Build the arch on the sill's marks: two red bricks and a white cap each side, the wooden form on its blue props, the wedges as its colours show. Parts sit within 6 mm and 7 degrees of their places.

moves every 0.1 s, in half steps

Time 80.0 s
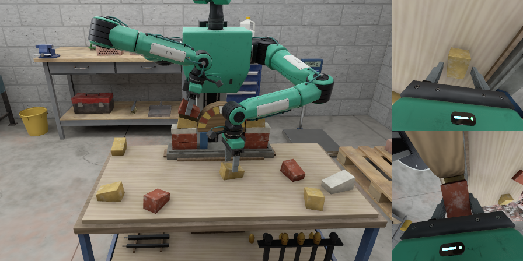C526 R494611529473596500504501400052e420531526 L537650485500600500474501597070e621582522

R505516504 L501538502
R505512504 L502532503
R504508502 L500520503
R504506502500500500518 L501510502500500500460
L501504502500500500460
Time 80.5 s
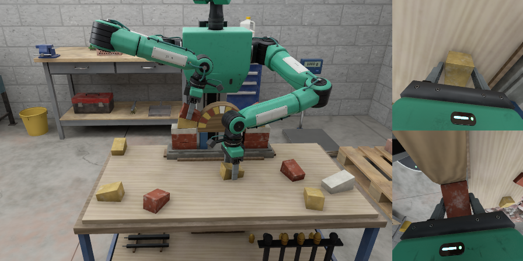C526 R495615529473596499504500400066e421534524 L538658485500600500474500597062e620586523

L500502503500500500460
R500498503 L500500503500500500490
R500494503 L500496503500500500490
R504476502 L500476503500500500490
R507450502 L498448501498500501500
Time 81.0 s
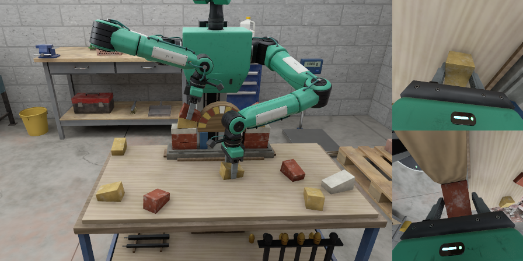C526 R495613529473596499504501400070e421533524 L537657485500600500474500597052e621586523

R511416504e502452519 L485412504496502505500
R509392506499498498500e496442528 L470386510496506511500
R495394506499490498500e478452534 L451376514496508518500
R470414507500482497500 L435376516496510525500
R431448504502472496500 L425378516494512529500
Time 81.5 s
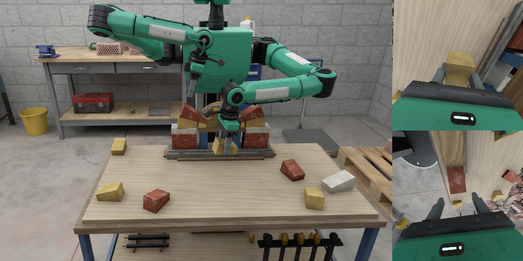C526 R494590529475597497511500401070e416521533 L528629488487599497479500598052e621575521

R396478505502462493500 L425378516494514532500
R379504508502452493500e363558587 L424380522495514534500
R376518510502446493500e364570606 L423382527495514534500
R380524509504440492500 L427390539495512531500
R383530510507438492500 L435406553496510528500
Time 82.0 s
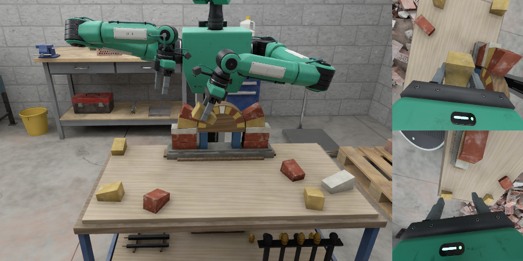C526 R464590531485599491553500415070e382537558 L507599494459591496492500600052e617569519

R386534510507436492500 L455446573498508524500
R388538511506436495500 L475488591499506518500
R391544511506436495500 L490518607501504512500
R393552510509438496500 L496528612
R397568509510440497500 L499526596501502502500e504510502
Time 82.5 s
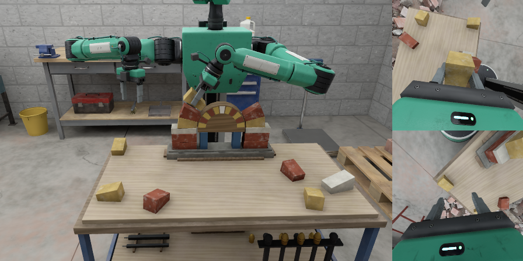C526 R434602534498600493591499458070e365560596 L500596518446584498496500600052e619573520

R409584508509444498500 L500516567
R433602507507448500500 L503506535500500500500
R456616505506456501500
R478620504504468502500
R491616502502482503500
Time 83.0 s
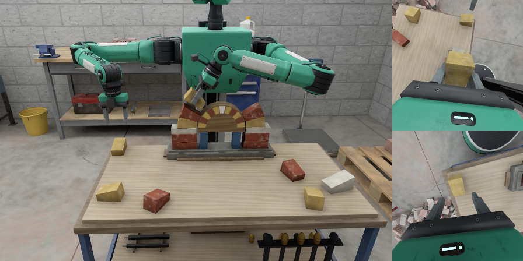C526 R418630535500600500600500499070e364566611 L500598527446584498497500600052e619573520

R501592502501492502500
R504562502
R502530503
hold
hold
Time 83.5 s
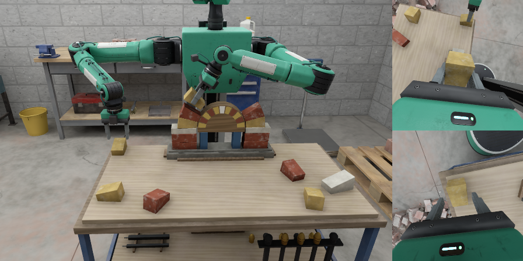C526 R418645535500600501600500503070e364565607 L499598527446584498497500600052e619573520

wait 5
R503496500
hold
hold
R501498502
hold
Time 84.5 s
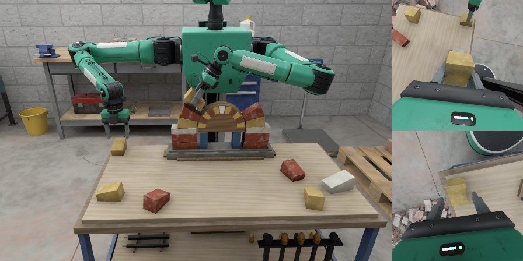C526 R418644535500600501600500502070e364565607 L500598527446584498497500600052e619573520

R501508502 L501502504
R501526504500498500500 L501512504
R501540504 L502518503
R501544502 L504518502
R501540502 L504516502
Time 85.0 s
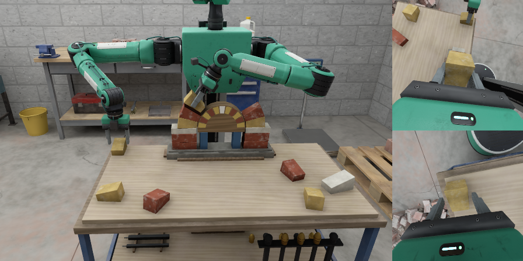C526 R418651535500600501600500503070e364565604 L499601527446584498497500600052e619575520

R502534503 L505514504
R502524503 L504512505
R501516502 L502506503
R501508502500500500460 L502502503500500500518
R501502502500500500460
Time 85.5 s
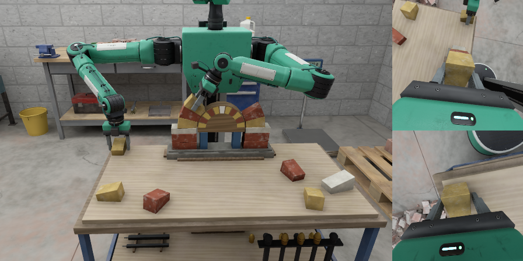C526 R418659535500600501600500503070e364566601 L500605527446584498497500600055e620577521

R502498503500500500460
R501496502500500500460
R501496502500500500490
R501496502500500500490
R502484503498500501490 L507488502
R502464503 L514470502
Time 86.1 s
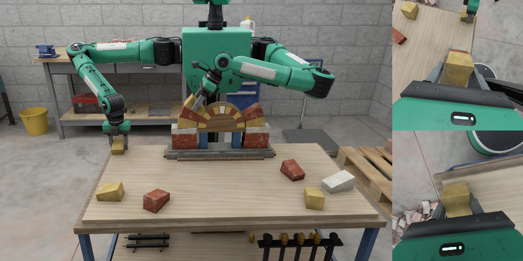C526 R418657535500600501600500503052e364565602 L500604527446584498496500600070e620577521

R504432502500500500500 L524450502500502500500
R503398500 L534438502499504498500
R502378503 L551450495498510494500
R502368503500502500500 L571482482500516490500
R510366503502506499500 L593510468499524486500
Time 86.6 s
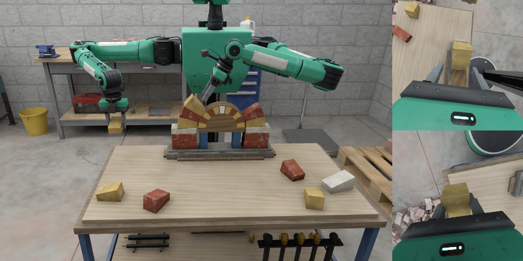C526 R418629535500600501600500502052e364565610 L513594525451587502506501600070e628570523

R524368502504512499500 L610524461498530481500
R547376503507518500500 L616528459497536475500
R573388501510524500500 L616530459495542474500
R593404501512528499500 L616532459493544473500
R608416502513532498500e523456383 L615532457490546473500
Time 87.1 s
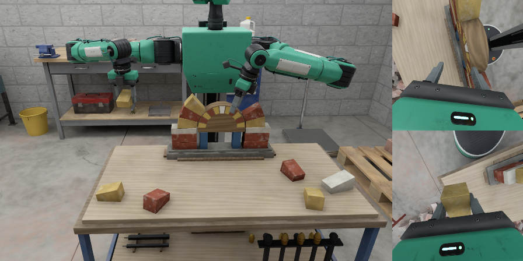C526 R434600535502600508598500482052e365561596 L544602513473596511541501591070e644571532

R618426505513536498500e531446380 L613532458485546474500
R622432504512538496500e540442383 L612532457483546473500
R627440503515538494500e547442388 L612534457481546474500
R628444502514540492500 L608536455481546477500
R631450502514542492500 L607540453480544480500
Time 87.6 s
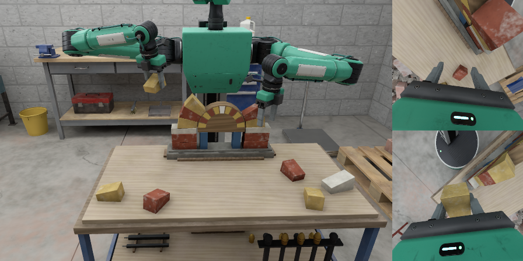C526 R466585536510598518586500450052e375547567 L573612500498600501575501566070e654569540

R634452503513544490500 L607544453477542482500e547504547
R636454501513544488500 L601556455476540485500e548510551
R634456500513544488500 L591568458479538488500e540514547
R634460500510544487500 L568584467483530490500e527528537
R636462499509544486500 L542596479487522492500e516534525
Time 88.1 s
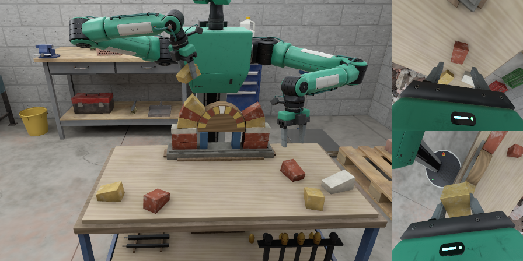C526 R500574535527594521560500420052e393533546 L596630489507598483592501539070e666573552

R636466499509542486500e581454445 L517590490492514496500e504536512
R635468497509542486500e585454450 L505568496
R635472497506540485500e591454455 L498542501
R638476497504538485500e595454460 L498518504498500501500
R638486497504536485500e603458464
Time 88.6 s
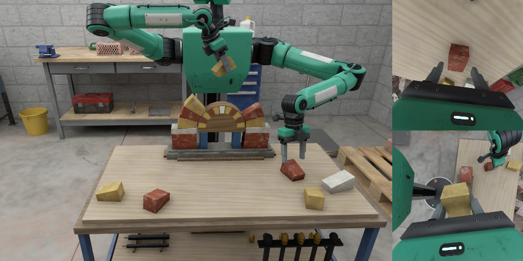C526 R536568534544589513529500404052e416521533 L597644488507598480594501534070e667579554

R635502497503534488500e608462467 L500496503
R618532495502530489500e599474472
R591570495502526489500e581490475
R555598497500520490500e558508477
R523610498500512493500e541520477
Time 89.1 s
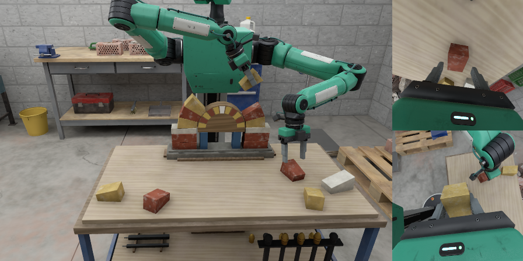C526 R560584532553585504507500400052e439515526 L597644488506598480594501535070e667579554

R504602499499506496500e530526480
R498580501e522522483
R500548503
R498518504
R497502502
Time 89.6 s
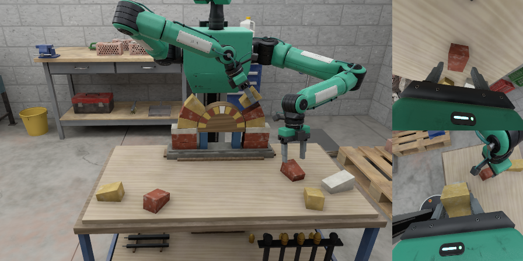C526 R560598532554584503505500400052e444518522 L597644488506598480594501535070e667579554

hold
hold
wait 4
R497498502
R494498502 L496498501
R492498503 L494498502
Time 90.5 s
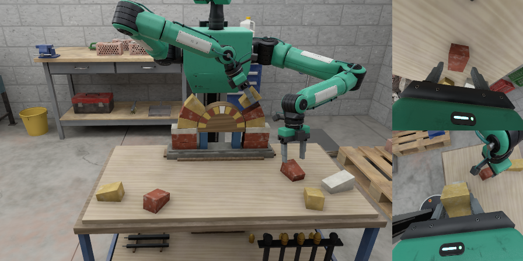C526 R560599532554584503505500400052e443519522 L597644488506598480594501535070e667579554

R495498504
hold
hold
R497506500500502500500 L499516498
R496516498 L499534496
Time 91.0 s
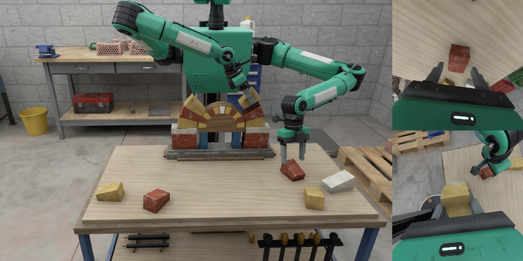C526 R560600532554584502504500400052e443519522 L597646487507598480594501535070e666580554

R496520498 L499544496
R496520501 L499542496
R495518504 L499536498
R495514504 L499528498
R495508504 L498520501
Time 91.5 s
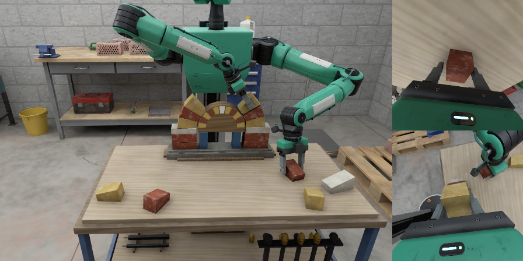C526 R559605532554584502504500400052e444521521 L597656486507598480594501535070e665584553

R497504502500500500518 L498512501499500498460
R497500502 L498504501500500500460
R497500502 L498500501500500500460
L498498501500500500490
R497496502 L498494501500500500490
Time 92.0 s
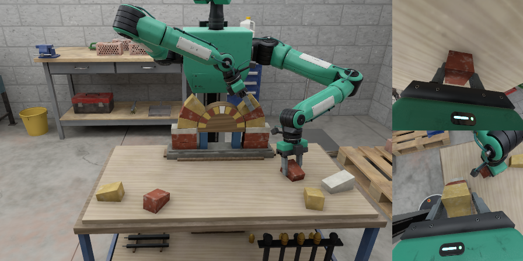C526 R559606532554584503504500400070e444522521 L597658486507598480594500534052e664585553

R490476503e486492508 L498478501500500500490
R480456500500502500500e471484514 L497458502
R469442495501504502500e457482519 L488434504503496500500
R459444485500510503500 L475420506506490501500
R441474457500520507500 L450416507510484503500
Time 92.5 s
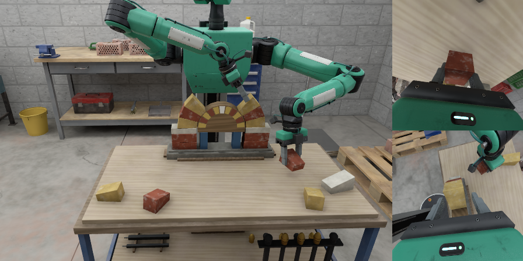C526 R552595529553585499499500400070e436517525 L594644487507598483592500539052e664581552

R428510429501530512500 L426422510512478506500
R418534409504540515500e462498516 L408426511517472510500
R412540406503548518500 L406426510518468511500
R414538407504556519500 L408426514521464515500
R414540412508560521500 L409428515520462517500
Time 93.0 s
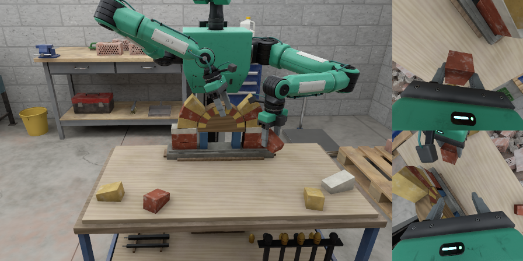C526 R530604505536592485457501410070e427515530 L570625490499600501577500564052e652577538

R414540412511562522500e507496500 L408430514519462518500
R417540412513562520500e515498494 L407432512517462520500
R420540415514564519500e504526482 L407432512517460522500
R420540420518566517500e499546476 L408432511516458525500
R419540421521566515500e491564472 L406432510513458525500e462490476
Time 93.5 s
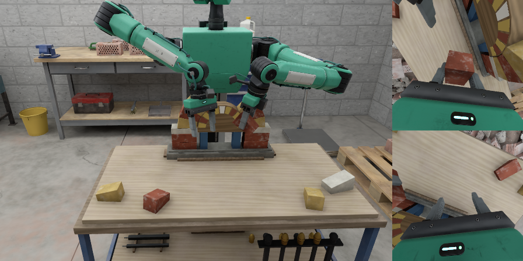C526 R508615482510599486414501449070e427519528 L546607492476596512548501587052e639575529

R420540422521566512500e494564472 L406430510512460526500
R421542424522564509500 L405430513509462526500
R426540423520562507500e505564474 L405430516507462527500
R427540422521562505500e503576473 L403430520505464526500
R424542422520560500500e508574474 L406436525503466525500
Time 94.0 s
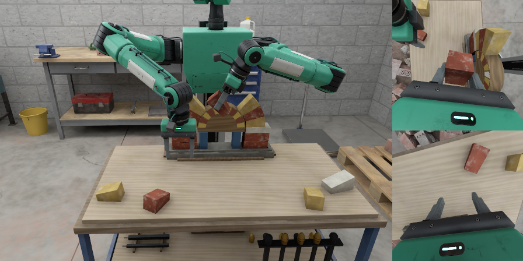C526 R488626461500600505400500505070e425536521 L520589496451587507516501599052e629572524

R422544418520556497500e519570476 L417448536502470519500
R425544416518552497500e529574476 L433466550500476517500
R430546420514544495500e540582470 L460492570498482514500
R436548428509536496500e550582470 L483516588498486511500
R457548449506524498500e550572480 L497526597500492507500
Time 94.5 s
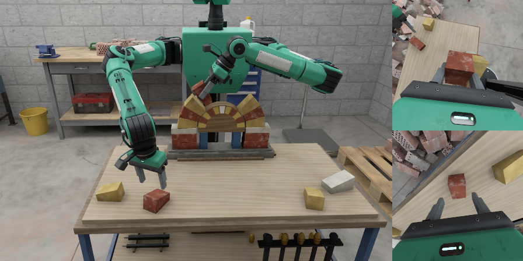C526 R468639440509598518411500545070e432555515 L507587513440580497497501600052e626572523

R478542474502512499500e538558484 L500524594
R493524490e524534492 L500518577
Re515516494 L499512556
R502498503 L500506530
L500498510500500500500
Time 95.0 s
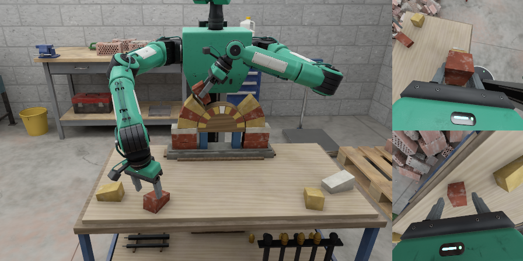C526 R467644437510598518412500548070e436562514 L507591528440580497497501600052e628575524

L501496502
hold
hold
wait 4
R502496503 L504498502
hold
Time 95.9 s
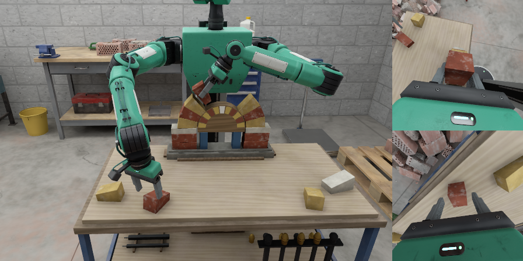C526 R467644437510598518412500547070e436562514 L507591527440580497496501600052e628575524

hold
R502498503
hold
R501500504 L501498504
R501516504 L501506504
R504536505 L501514504
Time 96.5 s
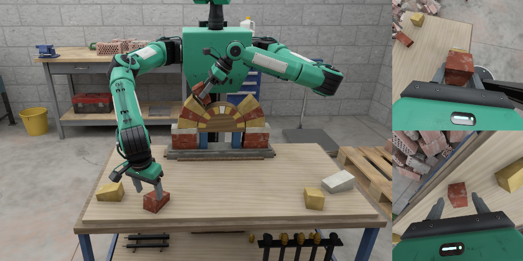C526 R467647437510598518412500547070e436563514 L507592528440580497496501600052e628575524

R505546506 L502518503
R505544506 L502518503
R503536508 L504516505
R503530508 L504512505
R502520506e521516495 L502508503
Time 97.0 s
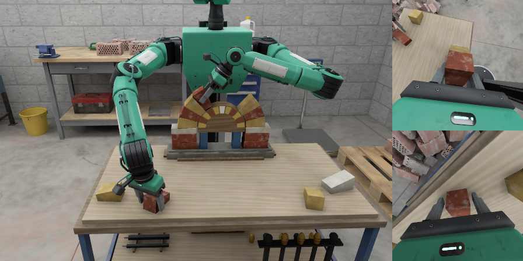C526 R468657438510598518412500547070e438570513 L508597528440580497496501600052e629578525

R501512504500500500460e521512495 L501506502500500500518
R501502502500500500460
R501498504500500500460
R501496504500500500490
R500492503500500500490 L502496503
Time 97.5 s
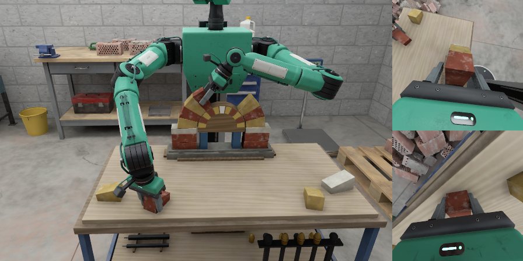C526 R468659439510598518412500547052e440570513 L508598528440580497496501600070e629579525

R500474503500500500490 L510478503
R504448505498498501500 L520458503
R518424514497492502500 L530444500499498498500
R536410528494482502500 L540444493500494497500
R558410544491470504500e483418510 L555474469502490493500
